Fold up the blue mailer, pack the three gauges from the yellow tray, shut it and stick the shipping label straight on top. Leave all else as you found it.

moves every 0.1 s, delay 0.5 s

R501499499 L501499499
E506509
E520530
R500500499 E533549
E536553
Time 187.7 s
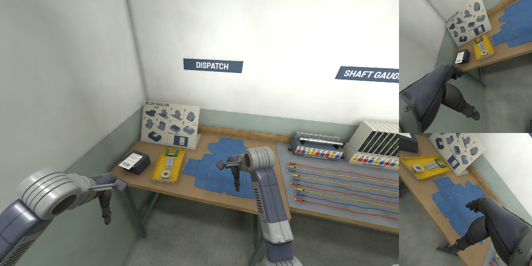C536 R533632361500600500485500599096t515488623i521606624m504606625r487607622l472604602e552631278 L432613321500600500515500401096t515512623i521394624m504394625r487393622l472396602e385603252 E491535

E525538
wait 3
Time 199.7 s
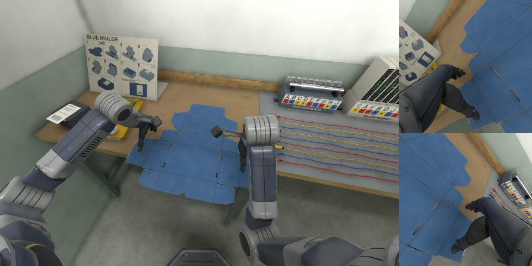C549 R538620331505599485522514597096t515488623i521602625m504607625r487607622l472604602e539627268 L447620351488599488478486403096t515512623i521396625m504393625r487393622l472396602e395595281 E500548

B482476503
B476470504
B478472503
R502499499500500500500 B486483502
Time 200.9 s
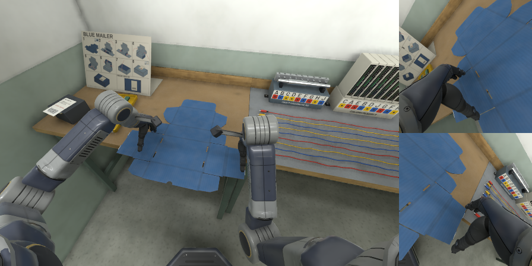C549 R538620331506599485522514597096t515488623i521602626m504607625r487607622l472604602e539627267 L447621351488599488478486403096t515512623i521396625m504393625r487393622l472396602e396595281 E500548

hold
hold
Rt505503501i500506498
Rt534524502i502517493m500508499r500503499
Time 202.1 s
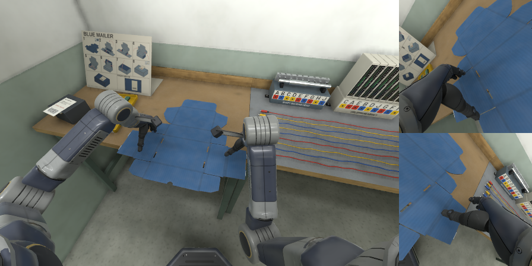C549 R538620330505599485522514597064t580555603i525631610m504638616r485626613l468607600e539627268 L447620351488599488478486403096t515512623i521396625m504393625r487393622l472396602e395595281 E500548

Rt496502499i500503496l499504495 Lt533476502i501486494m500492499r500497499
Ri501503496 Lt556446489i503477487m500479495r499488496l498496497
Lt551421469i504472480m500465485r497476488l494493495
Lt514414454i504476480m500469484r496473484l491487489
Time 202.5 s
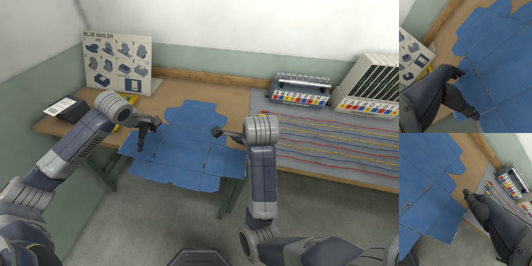C549 R538620330505599485522514597029t560601576i526639602m504652603r483643600l461618591e539627268 L447620351488599488478486403096t515512623i521396625m504393625r487393622l472396602e395595281 E500548

Lt485438463m500480487l491485486
Lm500489491r498490491l494489490
Lt487489494i501496495m500494494r499493492l497494493
Lt493496498i501497496r499494494
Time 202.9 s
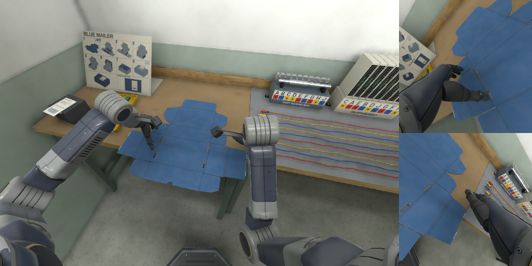C549 R538620330505599485522514597028t555604575i527641600m504653602r483645598l461620588e539627268 L447620351488599488478486403083t564475619i523378616m504377622r487384619l471394602e395595281 E500548

R505502508502494501500 L499502492501507499500t496498499l499498497
R513507523506482504500 L496507479502519496500t498499500r500499499l499497497
R519510533508474506500 L494511469503526493500
R521510537509472506500 L493511467503529493500t500499499
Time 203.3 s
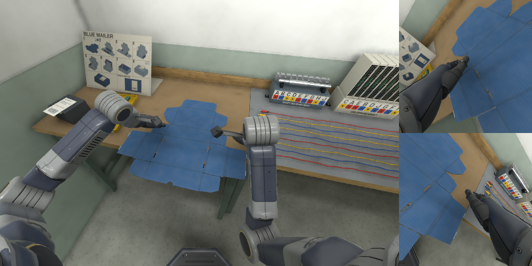C549 R538620330505599485522514597029t555604575i527642599m504653602r483645598l461620589e539627268 L447620351488599488478486403031t561400576i526360601m504349604r483360603l462381590e395595281 E500548

R521510538510472507500 L493511468503530493500
R521511538510472507500 L493512469503530493500e497512462
R521512538510472507500 L493512469503529493500
R521511539510473507500 L493512468503529493500
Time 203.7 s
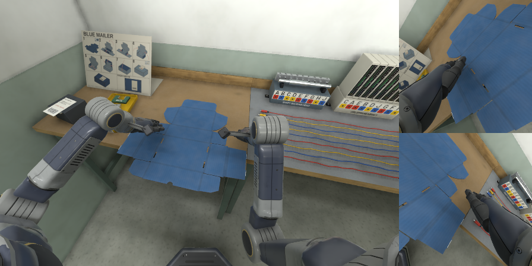C549 R541623337504599490504509599029t555604575i527642599m504653602r483645598l461620589e541627267 L446623345490599492460489409029t556397575i527360601m504347602r482355598l460377585e393598275 E500548

R521510538510473506500i500502497 L493512468502529494500
R521510537510473506500i500502498 L493513469502529494500
R520512535509475506500i500503497 L494515474502525494500
R517515530508479505500i500502498 L496518481501518496500
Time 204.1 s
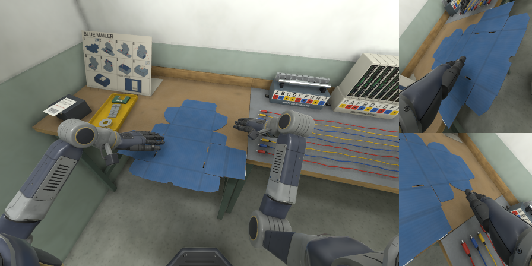C549 R550627355496600503462495593029t555604575i527642599m504653602r483645598l461620588e546626272 L443628332500600500424500435028t556396574i527360601m504347602r483355598l460377585e390606256 E500548

R514517524507482504500i500502497 L497521486500512498500e502503494
R508523513504489502500i500501499 L498521492503507499500
R503527504502496501500i500501498 L499520498507502498500
R499519499501499500500 L500519500510500498500
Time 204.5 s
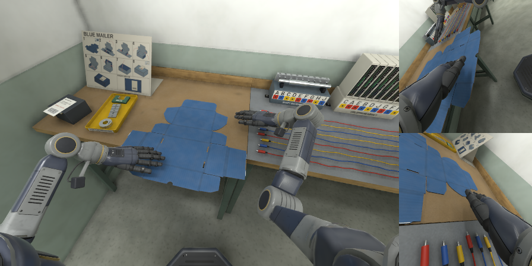C549 R558633372483598512430479568029t555604575i527643598m504653602r483645598l461621588e554618286 L441633319511599503404511473028t556396574i527360601m504347602r483355598l460377585e392610245 E500548

L500518501513500497500
R500500499i500501498 L501516503514500497500i500497496
R498500500i500501498 L501515503514500497500
R483500503 L501510502509500498500i500497495
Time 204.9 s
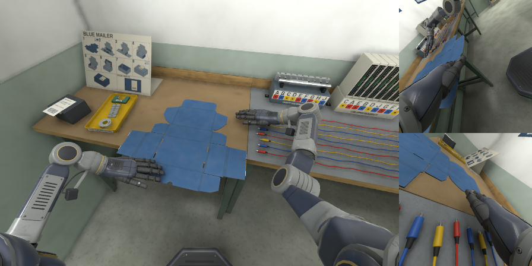C549 R562642381475596514418471550030t555604575i527644597m504653602r483645598l461621588e564607296 L440642315515599506402515489028t556396574i527360601m504347602r483355598l460377585e394613240 E500548

R465499507 L500504501503500500500
R455499509 Li500496495
R454500510
R455500510501500501500 Li500497497
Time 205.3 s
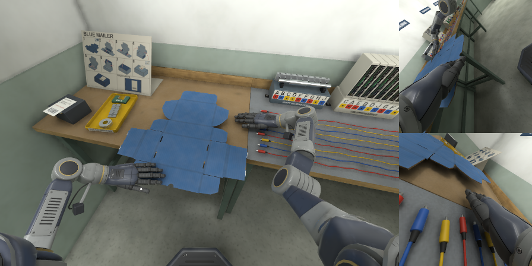C549 R562645381475596515418471549028t555604575i527642599m504653602r483645598l461621588e564607296 L440650317520594527403523493028t556396574i527359600m504346602r483355598l460377585e406621230 E500548

R456500509502500503500
R456500509502500503500 Li501498497
R458500509502500503500 L501498498i500500499
R473500506 L500487497496500501500i500501501
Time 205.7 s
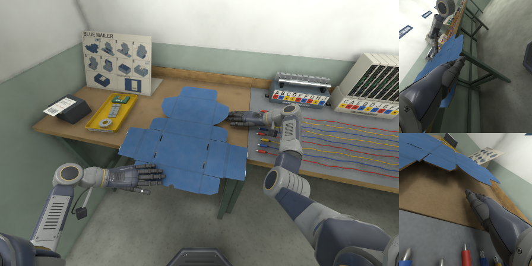C549 R547645384475596515418471549028t555604575i527641600m504653602r483645598l461621588e559608296 L440651318521593530403524494029t556396574i526358599m504346601r483355598l460377585e407621230 E500548

R491499501 L500474497490500502500e476485515
R500499499 L503473510489503501500e468479535
L506480529490506499500e471477554
L509486542491508497500e479476565
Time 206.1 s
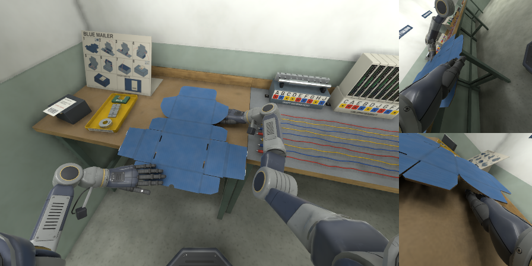C549 R527645389472595517419468549028t555604575i527641600m504653602r483645598l461621588e550608296 L440651318521593530403523494030t556396574i527355596m504346602r483355598l460377585e407621230 E500548

L510490546492508496500e490475567
Rl500499500 L511493545494508496500e500476564
L512497542495507495500e508478559
L510509529497505493500
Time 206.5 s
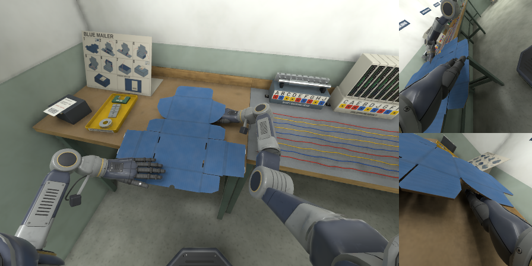C549 R523645391471594518419466548028t555604575i527641600m504653602r483645598l461621588e548608297 L441643320520597517402521494030t556396574i527356597m504347602r483355598l460377585e398616237 E500548

Rl499504495 L506521513499502492500
L503523503500500494500
L501519499
L501516498l500502502
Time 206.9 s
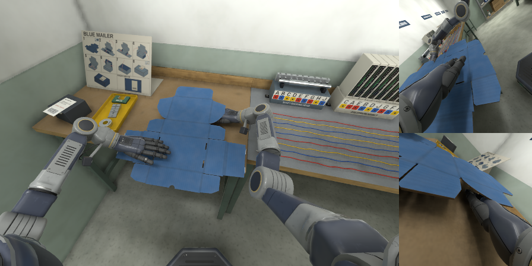C549 R523646390471594517419466548028t555604575i527641600m504653602r483645598l461620589e548608296 L445639339527596502404527503030t556396574i527356597m504347602r483355598l460377585e393605265 E500548

L500516498
L500513498l501502502
Li500501501r500504504l501502501
Lr501505505l501501501
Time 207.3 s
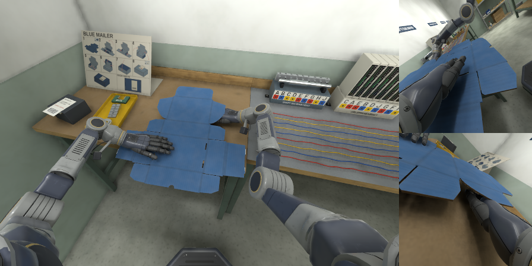C549 R523646390471594517419466548028t555604575i527641600m504653602r483645598l461620588e548608296 L448647346537593498407537505030t556396574i527356597m504346602r482354596l460376584e399605276 E500548

Lm501504505l501502502
R500497499 Li500503504m501505506r501506507l501503504
R496490499500498500500 Li500504504r501507509
R491481498500496500500 Li500504504m501506507
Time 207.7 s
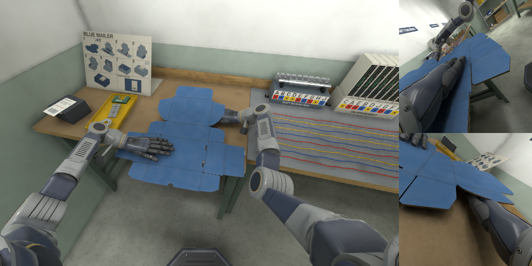C549 R523646390471594518419466548028t555604575i527641600m504653602r483645598l461621588e548608296 L448650346539592499408539505032t556396574i527354594m504343598r482352593l459376583e400606276 E500548

R489475494500495500500 Li500504504m501507507
R491474488499495499500 Lm501507508r501507508
R494473482499495497500t499501500 Li500504504r501507509l501503504
R495474478499494497500 Li500504505r501508509
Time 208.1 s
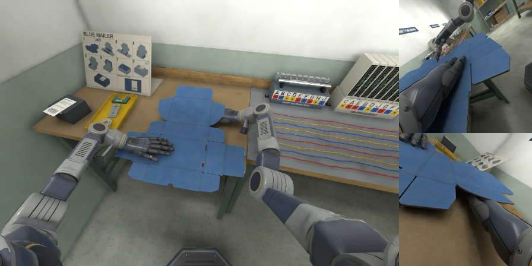C549 R523645390471594517419466548028t555604575i527641600m504653602r483645598l461621588e548608296 L448650346539592499408539505032t556396574i527355595m504343598r482352593l460376583e400606276 E500548

R494477475498493497500t501500499 Lm501508509l501504504
R493480473498491497500e494501498 L499508498r501508509l501504504
R494485471495491497500t503500498 Lm500508508r501508508
R494490469492493498500 Lm500508508r501507507l500503503
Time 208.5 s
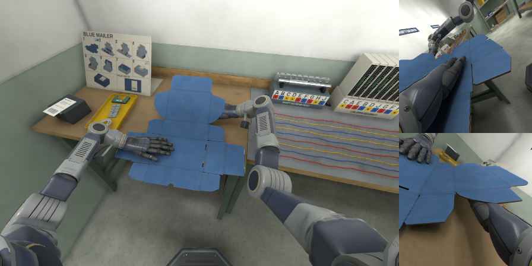C549 R519635387470594515416467542028t554604575i527641600m504653602r483645598l461621588e546607297 L448649346540592500408540505031t556396574i527356596m504345599r482353595l460376583e400606276 E500548

R496495468491495498500 Lm500508508r501507507
R498499468490498498500t505499499 Ll500502502
R499502467490500498500 Li499504505m500508509
R500505467489501498500t506498500 Ll500501502
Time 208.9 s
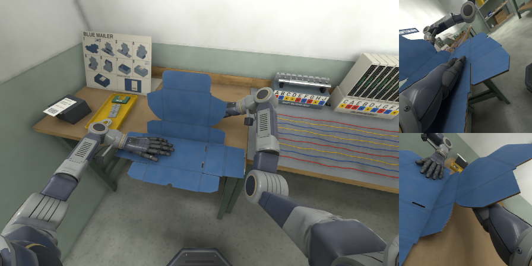C549 R516626376473596509410472533027t553604575i527641600m504653602r483645598l461621588e544609295 L448650346540592500409540505030t556396574i527356596m505346601r482354597l461378586e400606276 E500548

R501507468487502499500
R501509470485504499500t505498500 Li500503504l500499500
R500508473486505500500t505497501 Ll500500501
R500507477487505501500 Lm500509509l500499499
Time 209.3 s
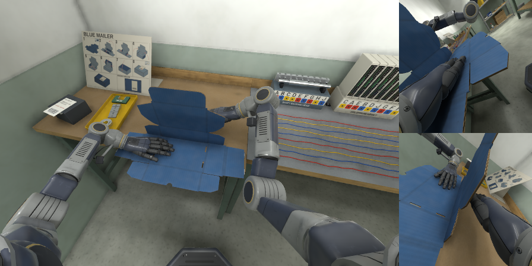C549 R515624362476597494408479532027t554605573i527641600m504653602r483645598l461621588e543612292 L448650346540592499409540505030t556396574i527356596m504346601r482355598l461380587e400606276 E500548

R500506479488504502500t503498501 Li500504505
R500506481489504502500t502499501l500499500 Ll500499499
R500504488493503501500t502499501i500501498 Ll500500499
Rt499500501i501501498
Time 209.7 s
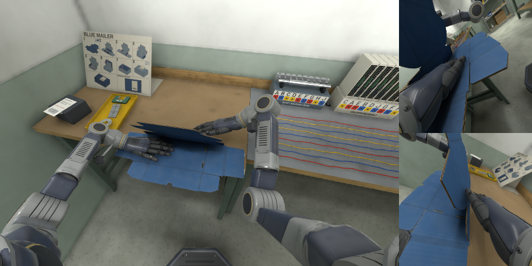C549 R515627347477594476409488540028t557604573i527641600m504653602r483645598l461621588e542617286 L448650346540592499409540505030t556396574i527356596m504346601r482355597l460378587e400606276 E500548

Rt497501500i501501498l499504495 Li500504504m500509510l500501500
Rt496502500 Li500504503r501506506l500499498
R500500499i502501497 Li500505504
Ri502501497 Li500503502m500508508l499498497
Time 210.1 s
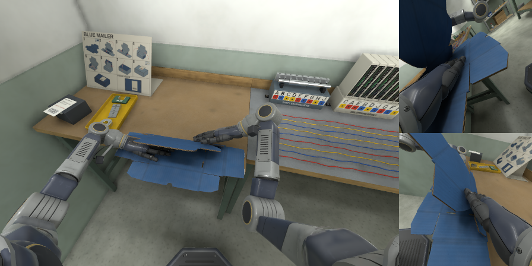C549 R515630338472588462413493548030t559602574i526643598m504653602r483645598l461620589e542621281 L448650346540592499409540505030t556396574i527356597m504346601r482355598l460378586e400606277 E500548

Ri502501497 Li500503501l499498496
R500498505503499499500i503501496 Li500502500
R500494517510496499500 Li500501499m500509508r501505505l500497496
R500490528516493499500i501500498 Li500501500l500497496
R500489533519492499500i499500501 Li500499498m501510509r501505506l500498495
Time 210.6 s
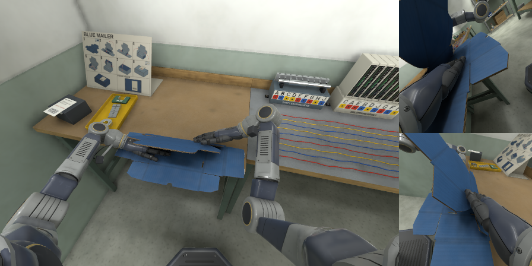C549 R515630338472588462413493548029t556604574i526643598m504653602r483645598l461620589e542621281 L448650346540591499409540505029t556396574i527357598m504347602r482356598l461379588e400606277 E500548

R500491532518494499500 Lm501510510l499498495
R500493529515496500500i499499502 Li500503504l499499497
R501495528513498501500 Li500501502l500501502
R502498527511500501500 Li500502504r500506506
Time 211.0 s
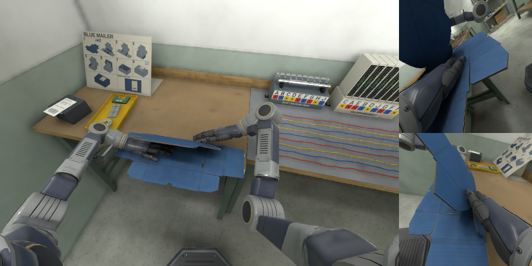C549 R515629342474591467412491546029t556604574i528643596m504653602r483645598l461620588e542620283 L448650346540592499409540505030t556396574i527356595m504346601r482355597l460378587e400606277 E500548

R502499525509501501500 Lm500511511
R502500525509501501500 Lr500506507l500500501
R503500524508502502500 Lm500510511r500506507l500499500
R503503521506503502500 Li500503504
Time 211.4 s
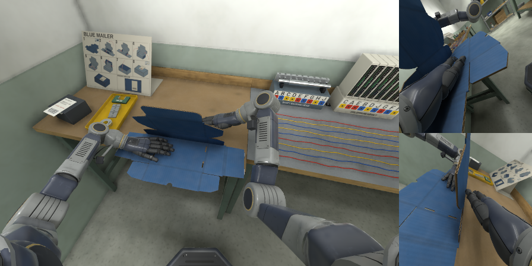C549 R515625356477597488408482534029t555604574i527643597m504653602r483645598l461621588e543615290 L448650346540592499408540505031t556396574i527356594m505345600r483354597l460376582e400606276 E500548

R503505519504504502500 Lm500511512l500499499
R503507516502505502500 Li500503504m500512512r501507507l500499498
R504508514501505501500 Li500504504m500512512
R506509514501505501500 Li500504504m500512512r500506506
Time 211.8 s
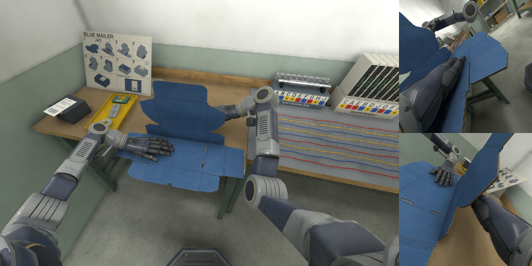C549 R515625369475597503408476531029t555604574i527643597m504653602r483645598l461621588e544611294 L448650346540592499408540505031t556396574i527355595m504346600r482354597l460377585e400606276 E500548

R509510513501505500500 Lm500512512l500499499
R515510510500505499500 Li500503504
R525509505498504497500
R539506498496503496500 Ll499499498
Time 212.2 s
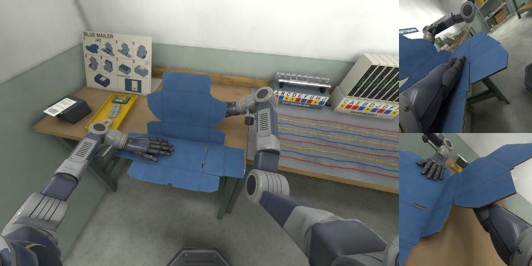C549 R517627378473596510411471534029t555604574i527643597m504653602r483645598l461621588e545609296 L448650346540592499409540505030t556396574i527356596m504346601r482355597l460376585e400606276 E500548

R548503492495503496500e516497503
R553500488495503495500
R551499485494503495500 Ll500499499
R544500479493503495500 Lr501505505
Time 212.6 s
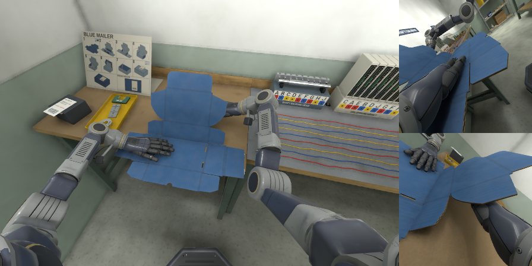C549 R521631384473596512414471541029t555604574i527643597m504653602r483645598l461621588e547608297 L448650346540592499409540505030t556396574i527356596m504346602r482355598l460377585e400606276 E500548

R531502471492504495500
R510503463491505495500 Lm500512512l500498498
R494504459491506495500
R488505457491506496500
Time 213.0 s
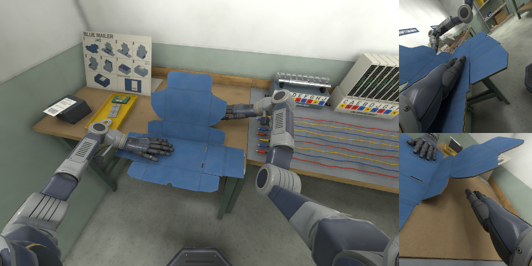C549 R541633381480598507414479547029t555604574i527643597m504653602r483645598l461621588e554607298 L448650346540592499409540505030t556396574i527356596m504346602r482355598l460378586e400606276 E500548

R490504463492505497500
R495502480 Lm501513512
Li501503503
R499500500
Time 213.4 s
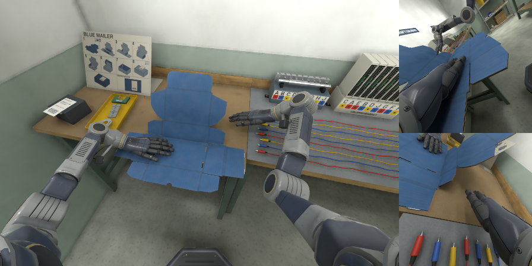C549 R554634368487599497416491554029t555604574i527643597m504653602r483645598l461621588e557611293 L448650346540592499409540505030t556396574i527356597m504346602r482356598l460377585e400606276 E500548

Li501504503
R494501499500499500500
R481503498500496501500 Li500504504r500504505
R474501495500494500500 Li500502503
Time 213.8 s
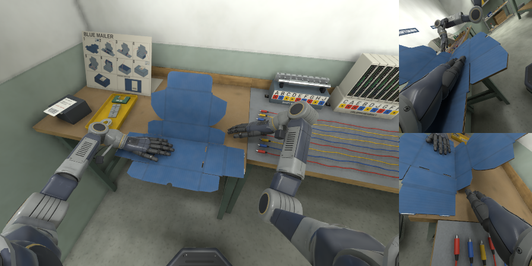C549 R551635354491599488420500560029t555604574i527643597m504653602r483645598l461621588e554619285 L448650346540592499409540505030t556396574i526356597m504346602r482356598l460376585e400606277 E500548

R483492487498494498500 Lm500512512
R492484481495495496500 Li500503504r500504504
R493482480494496495500 Lr500503504
R489483481495497495500e514500500 Li500504505
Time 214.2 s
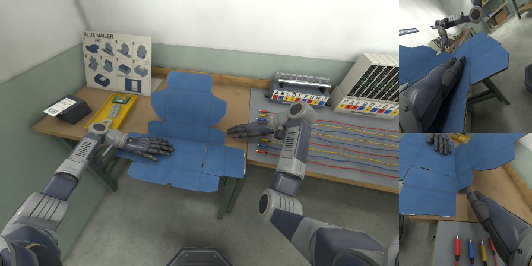C549 R550635354491599487420500560029t555604574i527643597m504653602r483645598l461621588e553619284 L448650346540592499409540505029t556396574i527357596m505347602r483356598l460376585e400606277 E500548

R485484481495498496500e529501496 Lr500503503
R483488479496499497500e529501495 Lm500513513r500504504
R482491478498499498500e519502493 Li500504504
R481493479499500500500i502501499e511503492 Li500503503m500513512
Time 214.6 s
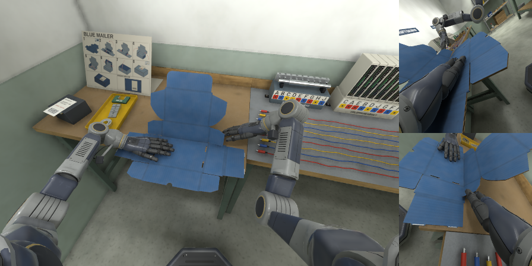C549 R543633348495598483415505553029t555604574i526643597m504653602r483645598l461621588e551620284 L448650346540592499409540505030t556396574i527356596m505346601r482355598l460376585e400606276 E500548

R480496484499501500500e506503494 Li500503503m500512511
R487500494i502501499e508500498 L499504498m500512511r500502502
R505503508500500501500m501500500e516494503 L498493498r500502501
R522503516501499501500e524491503 L497482498r501502500
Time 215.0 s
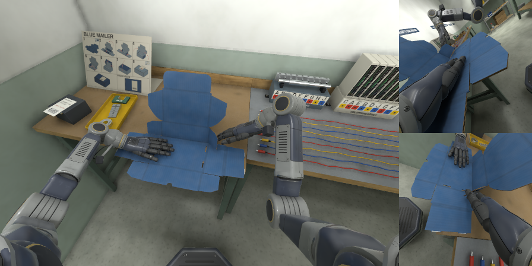C549 R537626340502597477414514550028t555604574i525643598m504653602r483645598l461621588e560620282 L448649346540591499409540505030t556396574i527356597m505347602r483356599l460376585e400606276 E500548

R531502510504499501500i499500500m501501499e528493497 L497475497i500499499
R531501496509500504500m500501499e522504480 L498476497i500497497m500501501r500498497
R523505479516502510500e504523455 L499485497m500492493r499496496
R510511469521503515500e483533435 Lm500491491r500498498
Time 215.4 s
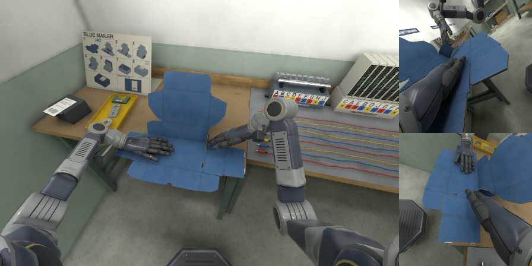C549 R530624333503597475415516550029t555604574i527643597m503653603r483645598l461621588e564621280 L448649346540592499409540505028t556396574i527357598m504348603r482357600l460376585e400606277 E500548

R496518468522504517500e467531425 Lm500492492r500498498
R489519474520504516500e458521432 Lm500495495r500499499
R491511486511502510500
R496504496503500503500
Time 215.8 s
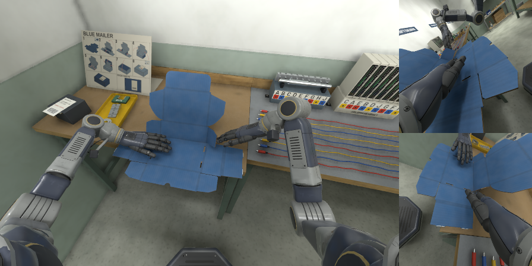C549 R541625337500598482414510550029t555604574i527643597m505653602r483645598l461621588e575619276 L447640345536593498407536505023t556396574i527358598m504358613r483358600l460376585e397603275 E500548

hold
hold
hold
hold
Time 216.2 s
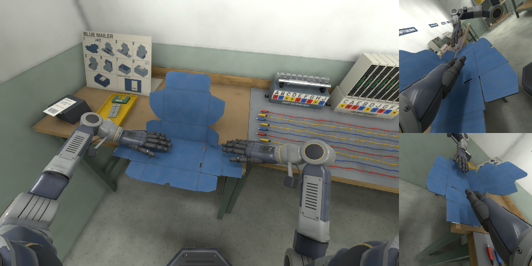C549 R540632326477596514419473552029t556604574i527643597m504653602r483645598l461621588e562632247 L447639345536593499407536505029t556396574i527357597m504347603r482355597l460376585e397603276 E500548

R501499498
hold
L501499499
hold
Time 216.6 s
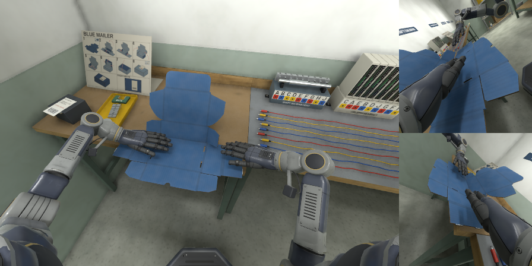C549 R539633325474595517420469551029t556604574i527643597m504653602r483645598l461621588e559633244 L447639345536593498407536505030t556396574i527357597m504346602r483355597l460376585e397603275 E500548

hold
hold
R500500499 B497502495
B489509483
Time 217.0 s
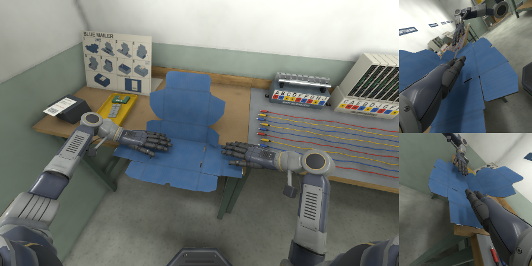C549 R539633325474595516420469551029t556604574i527643597m504653602r483645598l461621588e559633244 L447639345536593498407536505030t556396574i527357597m504346602r483355597l460376585e397603275 E500548

B480519467
B471528452
B464535441
B460539435
L499500499 B459540432
